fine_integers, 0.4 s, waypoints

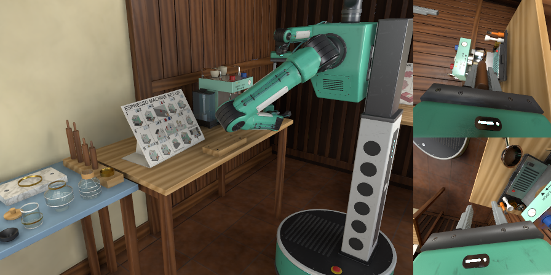R 460 -191 320, 8 -10 -99, 86 50 2, 43. L 448 -2 152, 71 -70 -1, 0 1 -100, 24. Base. Camera -387 1461 628, 60 -72 -35, -77 -64 -2
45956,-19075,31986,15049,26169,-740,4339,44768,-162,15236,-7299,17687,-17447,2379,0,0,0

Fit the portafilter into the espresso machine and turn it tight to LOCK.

45606,-30306,37591,17685,25374,-349,4339,44770,-186,15336,-7241,17587,-17506,0,-9,-5,-3
